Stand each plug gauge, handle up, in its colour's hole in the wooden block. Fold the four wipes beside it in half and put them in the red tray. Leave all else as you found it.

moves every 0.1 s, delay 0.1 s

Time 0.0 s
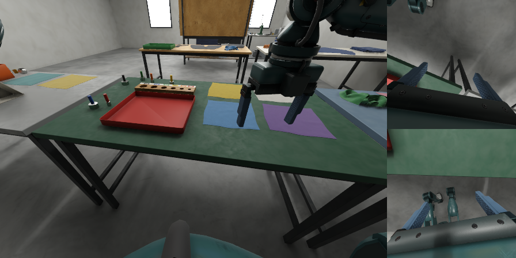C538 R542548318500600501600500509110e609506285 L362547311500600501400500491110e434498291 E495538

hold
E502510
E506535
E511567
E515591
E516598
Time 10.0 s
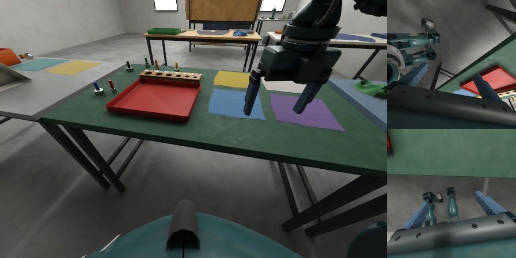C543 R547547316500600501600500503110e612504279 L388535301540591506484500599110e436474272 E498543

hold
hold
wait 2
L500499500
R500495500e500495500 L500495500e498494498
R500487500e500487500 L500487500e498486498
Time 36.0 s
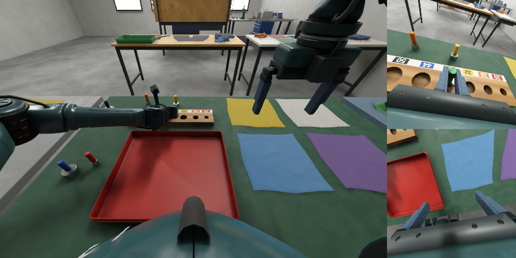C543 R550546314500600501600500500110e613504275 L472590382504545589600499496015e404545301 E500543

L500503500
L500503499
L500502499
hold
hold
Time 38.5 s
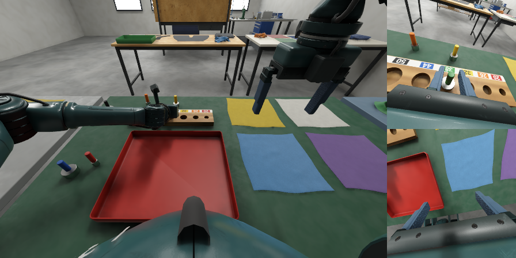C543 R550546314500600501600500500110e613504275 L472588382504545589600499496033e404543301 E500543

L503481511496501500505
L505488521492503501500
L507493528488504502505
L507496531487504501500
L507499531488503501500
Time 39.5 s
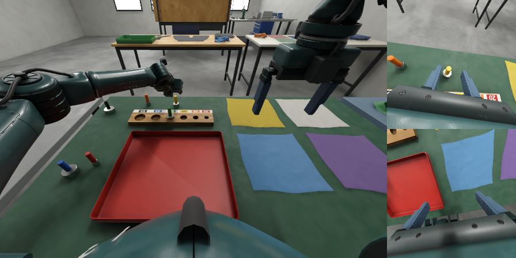C543 R550546314500600501600500500110e613504275 L477583407510568573599499487046e423536309 E500543

L499509514499501500500
L499505507499500500500
hold
hold
hold
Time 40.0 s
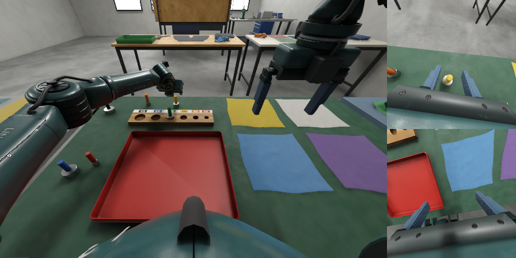C543 R550546314500600501600500500110e613504275 L477587413511570571599500485049e431540311 E500543

hold
hold
L500502500500500500497
L500506500500500500493
L500510499
L500512498
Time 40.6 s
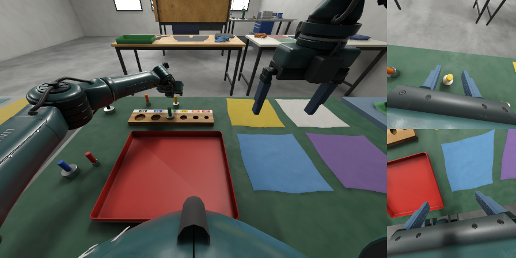C543 R550546314500600501600500500110e613504275 L477589413511570571599500486049e431541311 E500543

L499513498
L500513499500500500493
L500510499
L500507499500500500494
hold
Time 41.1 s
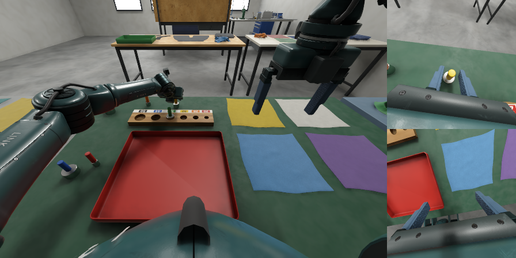C543 R550546314500600501600500500110e613504275 L476595412511570571599500486031e431544311 E500543

L500501500
L500500500500500500493
hold
L500500500500500500493
hold
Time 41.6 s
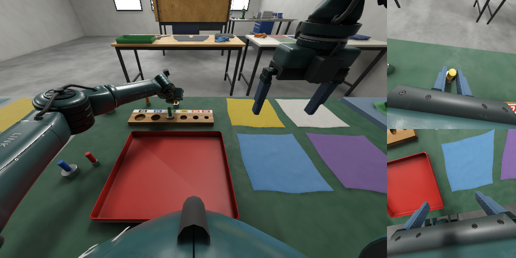C543 R550546314500600501600500500110e613504275 L476596412511570571599500486016e431545311 E500543

L500500500500500500494
hold
L500500500500500500494
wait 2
L500494500
L500488500
L500480501
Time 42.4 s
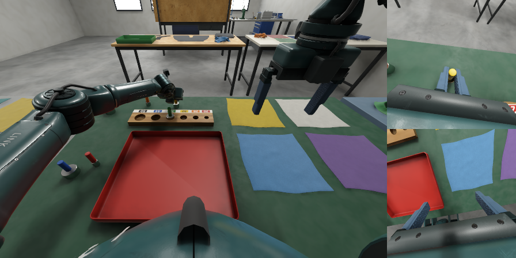C543 R550546314500600501600500500110e613504275 L476595412510570571599500486015e430544310 E500543

L501475499
L502477493e493483499
L505482487
L509490476
L513495467
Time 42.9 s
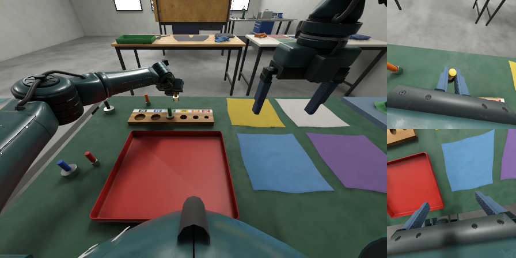C543 R550546314500600501600500500110e613504275 L477584409510570571599500486015e427537310 E500543

L514499463
L515499462
L515500462
L514501464
L510505474
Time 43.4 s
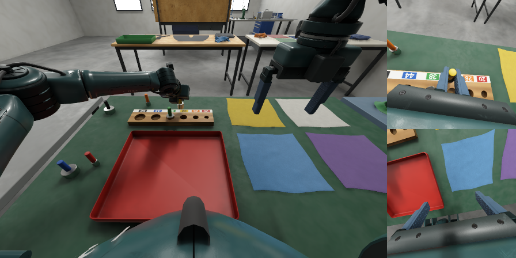C543 R550546314500600501600500500110e613504275 L486583387510570571599500486015e418532307 E500543

L507509484e500499500
L503510493
L502507498
L500505500
L500501500
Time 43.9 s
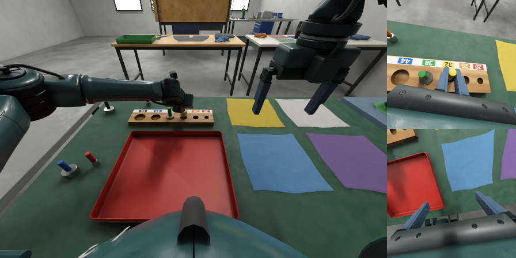C543 R550546314500600501600500500110e613504275 L489587381510570571599500486015e418532307 E500543

hold
hold
L499500499
L499502499
L499503499
L499503500
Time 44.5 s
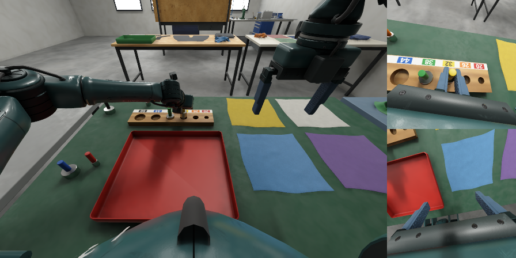C543 R550546314500600501600500500110e613504275 L488588381510570571599500486015e418533307 E500543

L500504500
L500504500
L500504499
L500505499
L500505500
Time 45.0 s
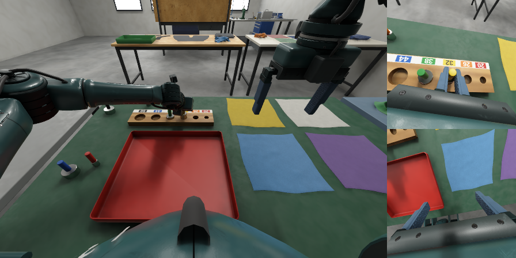C543 R550546314500600501600500500110e613504275 L488590381510570571599500486015e418534307 E500543

L500504500
L500504500
L500504500
L500503500
hold
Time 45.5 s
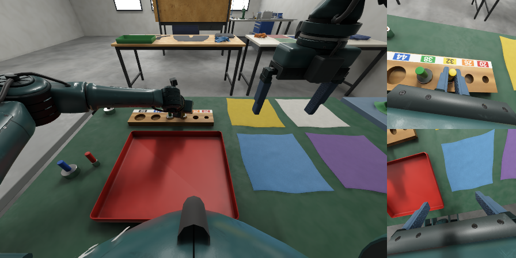C543 R550546314500600501600500500110e613504275 L488593381510570571599500486015e418536307 E500543

hold
hold
L501499500500500500518
hold
hold
hold
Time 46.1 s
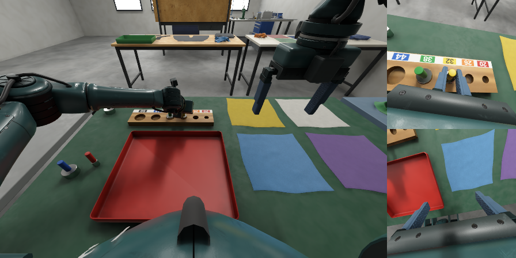C543 R550546314500600501600500500110e613504275 L488593381510570571599500486029e418536307 E500543

hold
hold
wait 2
L499495500
L500488500500500500503
L500480500
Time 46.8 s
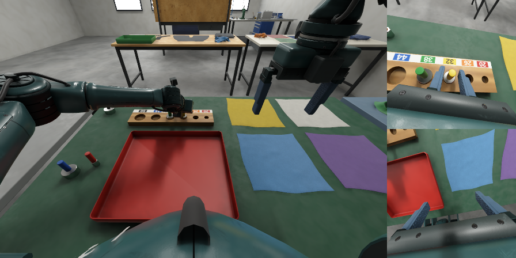C543 R550546314500600501600500500110e613504275 L488592381510570571599500486033e418536307 E500543

L498476501
L491479506
L484484511500499500503
L475491517500498500500e491494496
L468496522500497500500e489496495
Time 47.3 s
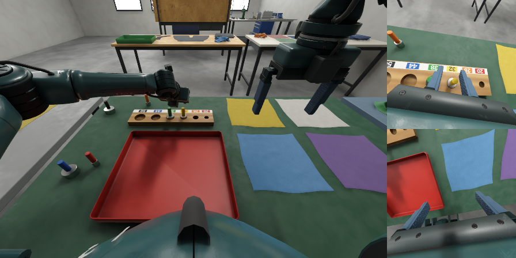C543 R550546314500600501600500500110e613504275 L481581385509570571599500487039e414530305 E500543

L465498524500497500500
L465499524500497500505
L464499524500497500500
L464499524500497500500
L464499524501497500500
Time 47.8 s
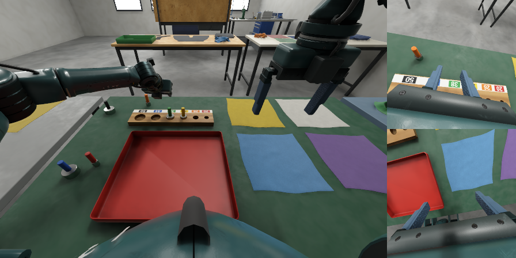C543 R550546314500600501600500500110e613504275 L464580397506570571600500492044e410531304 E500543

L466501523501497500504
L467505522500497500500
L468508521500497500500
L470511520
L472513519500498500500
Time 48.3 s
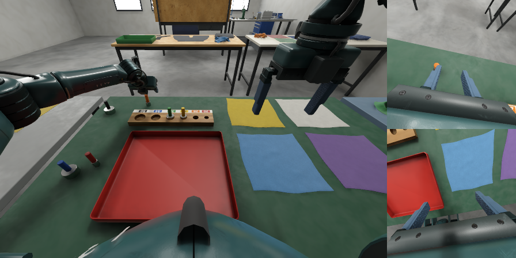C543 R550546314500600501600500500110e613504275 L445583410502570572600499498048e409535304 E500543

L477512515500497501500
L484508510
L493503505
hold
L500500500
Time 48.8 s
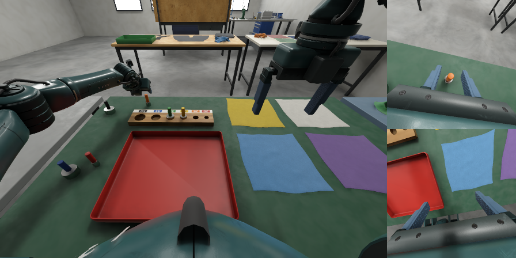C543 R550546314500600501600500500110e613504275 L436587416500570572600500500048e412540305 E500543

hold
L499501500
L500503500
L500506500500500500493
L501510500
L501512500500500500493
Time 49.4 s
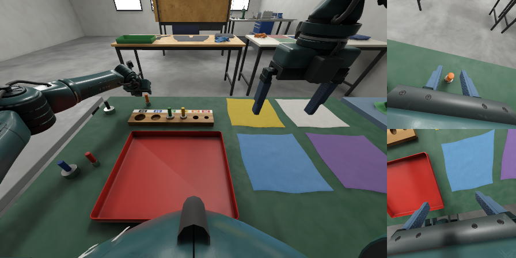C543 R550546314500600501600500500110e613504275 L436589416500570572600500500041e413541305 E500543

L501513500500500500492
L501512500500500500494
L500510500
L500507500
hold
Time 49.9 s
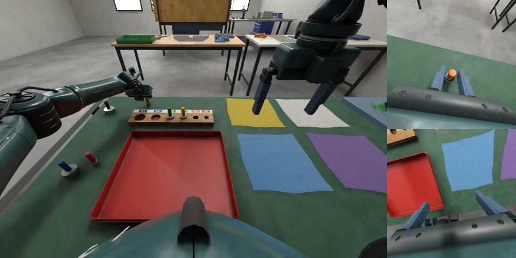C543 R550546314500600501600500500110e613504275 L436596416500570572600500500030e414544306 E500543

L501501500
L501500500500500500493
hold
L500500500500500500493
hold
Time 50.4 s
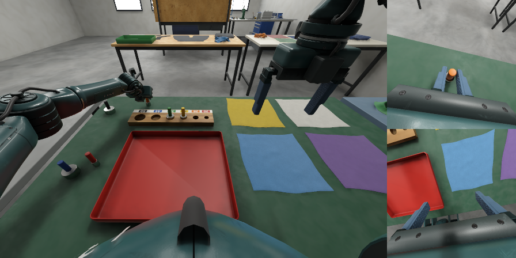C543 R550546314500600501600500500110e613504275 L436596416500570572600500500018e414544306 E500543

L500500500500500500494
hold
L500500500500500500494
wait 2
L500494500
L500487500
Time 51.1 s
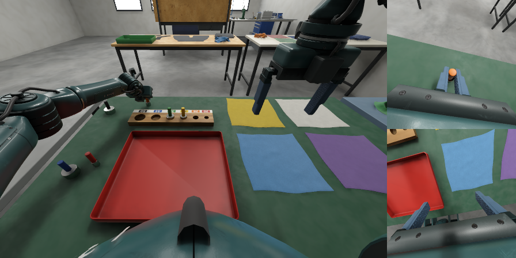C543 R550546314500600501600500500110e613504275 L436596416500570572600500500015e414544306 E500543

L500478500
L501474500e497484499
L508474498
L517477494500501500500
L528481491500503500500
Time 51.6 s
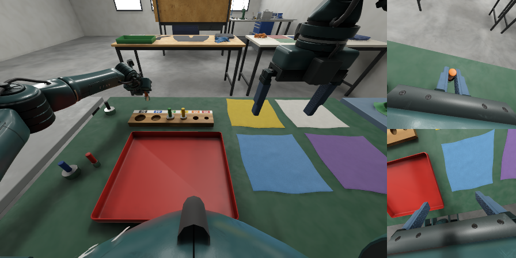C543 R550547314500600501600500500110e614505275 L439585415500570571600500500015e413538305 E500543

L536484489500504500500
L540485487500504499500
L541485487500504499500
L541486486500504500500
L540489485500504500500e511487502
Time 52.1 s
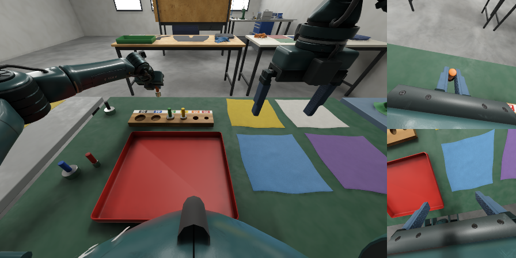C543 R550547314500600501600500500110e614505275 L460576408505570571600500493015e416532306 E500543

L539493482500503500500e510488501
L538497479500503500500
L538500477500503500500
L538501477500503500500
L538502477500504500500
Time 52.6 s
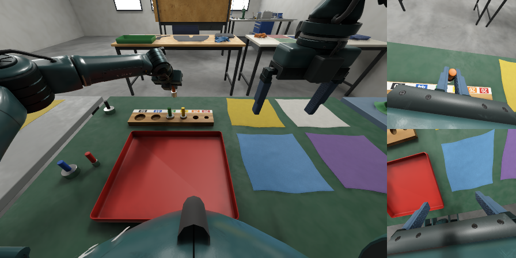C543 R550546314500600501600500500110e613504275 L481573397509570571599500487015e421527307 E500543

L537502476500504500500
L534504477500503500500
L531508479500503500500
L523516481
L514522484
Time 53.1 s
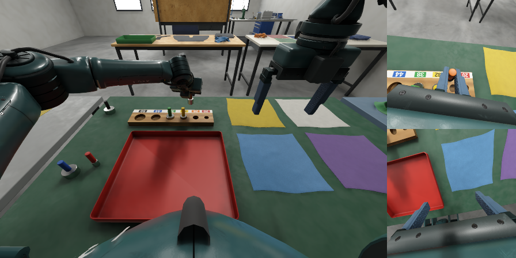C543 R550546314500600501600500500110e613504275 L499575386513570570598500481015e427527309 E500543

L508523489e504508502
L504521493e504507502
L502516497e502506501
L500510499
L499504500
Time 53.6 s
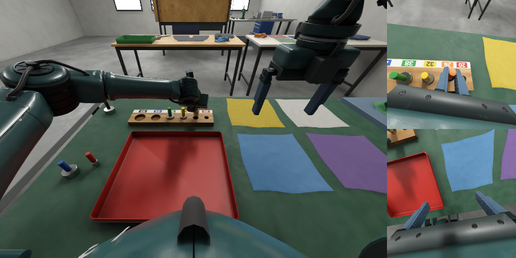C543 R550546314500600501600500500110e613504275 L503587381514570570598500481015e429531310 E500543

hold
L500500500
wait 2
L500501500
L500503500
L499504500
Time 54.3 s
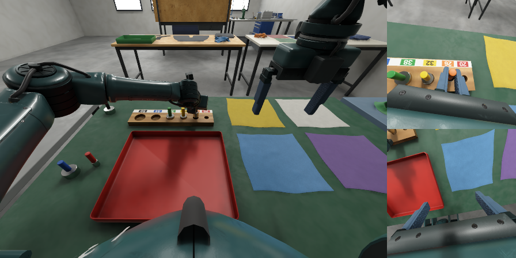C543 R550546314500600501600500500110e613504275 L503588381514570570598500481015e429532310 E500543

L500503500
L500503500
L500504500
L500505500
L500505500
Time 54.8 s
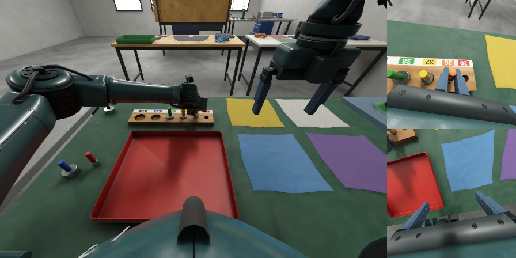C543 R550546314500600501600500500110e613504275 L503590381514570570598500481015e430534310 E500543

L500505500
L500505499
L500505499
L500504500
hold
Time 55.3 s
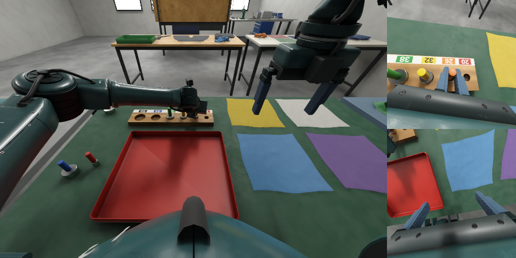C543 R550546314500600501600500500110e613504275 L503593381514570570598500481015e430535310 E500543

hold
hold
L500500500500500500518
hold
hold
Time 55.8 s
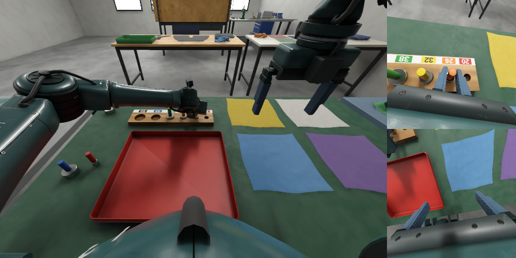C543 R550546314500600501600500500110e613504275 L503594381514570570598500481025e430535310 E500543

hold
hold
hold
L500495500
L500487500
L499479500500500500503
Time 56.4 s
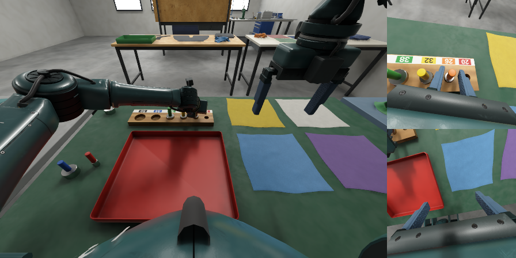C543 R550546314500600501600500500110e613504275 L503591381514570570598500481033e430534310 E500543

L497475500
L490476503500498500500
L480478506500496500503e489486496
L470482509500495500500e483487494
L461485511500494500500
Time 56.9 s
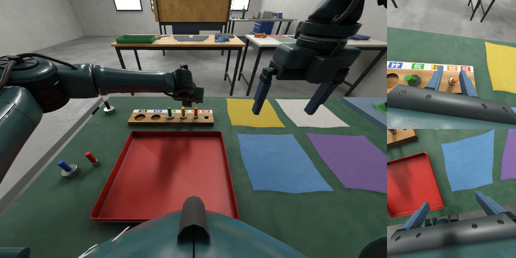C543 R550546314500600501600500500110e613504275 L497579382511570571599500485039e426528309 E500543

L458489510500494500500
L457494508500495500503
L456498507499495500500
L455500507499495500500
L455502506500495500500e476498488
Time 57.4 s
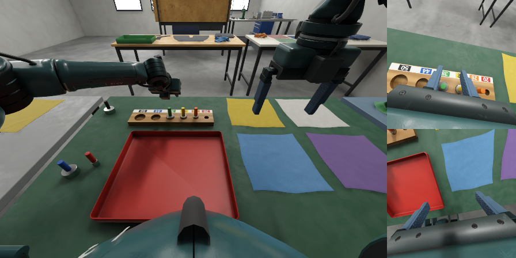C543 R550546314500600501600500500110e613504275 L473575387504570571600500495042e412526304 E500543

L455503506499495500500
L455502506499495500500
L455503506499495500503
L456502506499495500500
L456502505500495500500
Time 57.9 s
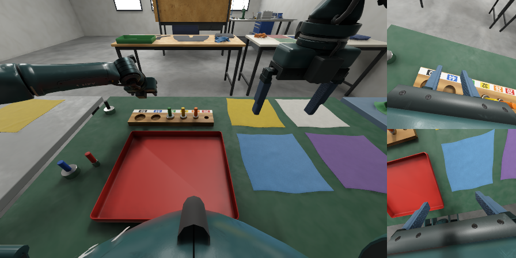C543 R550546314500600501600500500110e613504275 L445577391497571570600500505045e398528296 E500543

L455502505500495500500
L455502506499495500503e487499489
L456502506499495500500
L456501506500495500500
L455502505499495500500
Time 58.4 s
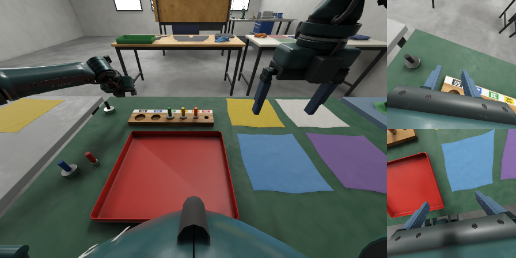C543 R550546314500600501600500500110e613504275 L422578394491572569599500514048e391529291 E500543

L456503506499496500500
L458506506500496500500
L460510506500496500500
L463515506499496500500
L467517506499496501500
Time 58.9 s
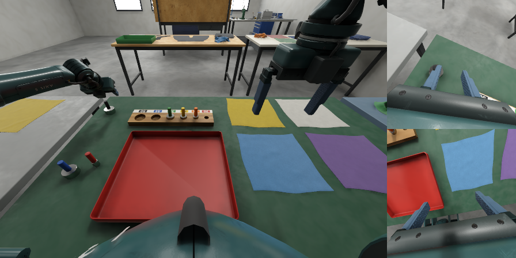C543 R550546314500600501600500500110e613504275 L399581397486573567598499522048e387532287 E500543

L474515505
L482510503500498500500
L490505501
hold
hold
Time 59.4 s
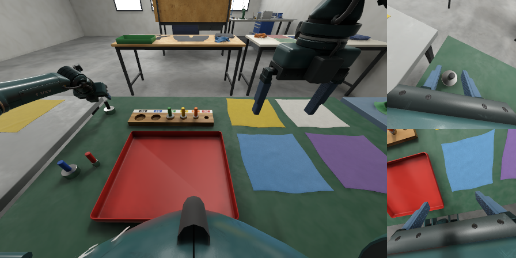C543 R550546314500600501600500500110e613504275 L388587399483573566597500526048e388536288 E500543

hold
L501503500
L501506501500500500493
L501510501
L501512501500500500493e502502501
L501513500500500500492e502501501
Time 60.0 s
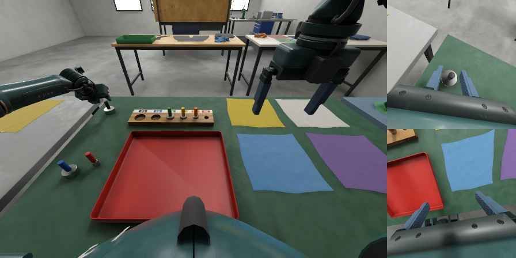C543 R550546314500600501600500500110e613504275 L389590399483573566597500526041e388537289 E500543

L501512500
L501510500500500500497
L501507501
L500504501
L500501500
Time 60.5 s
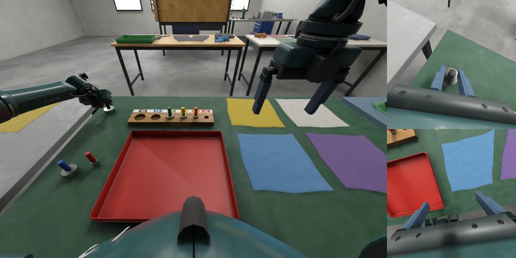C543 R550546314500600501600500500110e613504275 L389596399483573566597500526030e389539290 E500543

hold
L500500500500500500493
L500500500
L500500500500500500493
hold
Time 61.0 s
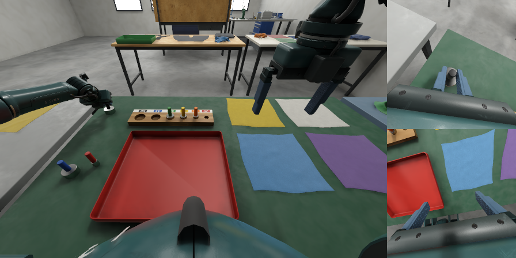C543 R550546314500600501600500500110e613504275 L389596399483573566597500525023e389539290 E500543

L500500500500500500493
hold
hold
hold
L500495500
L500489500
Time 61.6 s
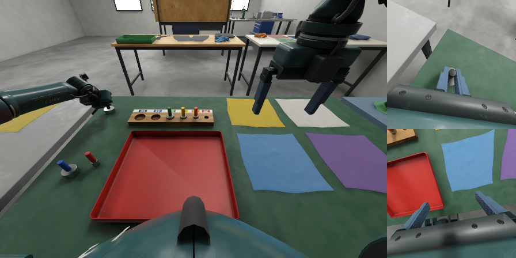C543 R550546314500600501600500500110e613504275 L389596399483573566597500525015e389539290 E500543

L500480500
L501476500
L503476499
L508478497500501500500
L519486492500503500500
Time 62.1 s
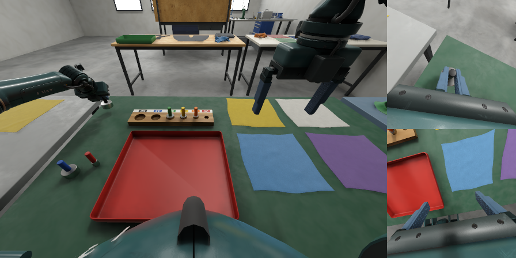C543 R550546314500600501600500500110e613504275 L390586399483573566597500525015e388535289 E500543

L530492488501505500500
L537496485501507500500
L539497484500507500500
L540499484500507500500e498494497
L540498484500506500500e499494498
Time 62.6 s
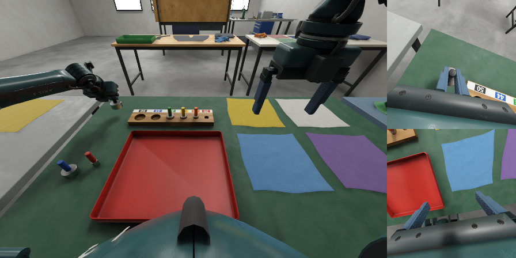C543 R550546314500600501600500500110e613504275 L408583391490573568599500515015e385533285 E500543

L540498484500506499500e501496501
L539499484500507499500e502497502
L536500485500507500500
L532501486500505500500
L522505490500503500500
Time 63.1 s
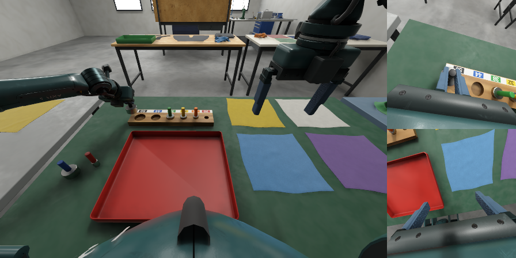C543 R550546314500600501600500500110e613504275 L429583383498573568600500503015e386531285 E500543

L513509494
L507509497
L505506498
L502502498
hold
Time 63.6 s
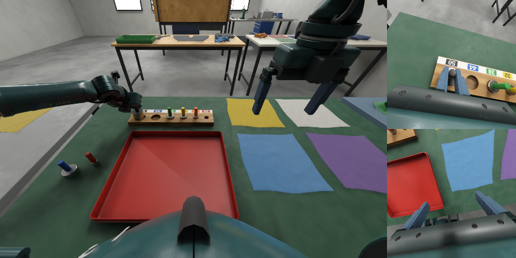C543 R550546314500600501600500500110e613504275 L435588380500573568600500501015e387532287 E500543

hold
L500499500
L500499500501500500500
L501500501
L501502502
L501503502
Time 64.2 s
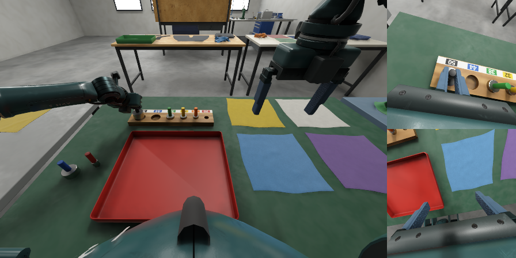C543 R550546314500600501600500500110e613504275 L435588380500573568600500501015e387533287 E500543

L501503500
L500502499
L500502499
L500503500
L500504500
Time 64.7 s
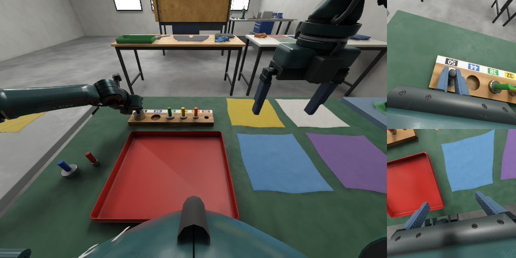C543 R550546314500600501600500500110e613504275 L436590381500573568600500501015e387534288 E500543

L500504500
L500504500
L500504499
L500504499
hold
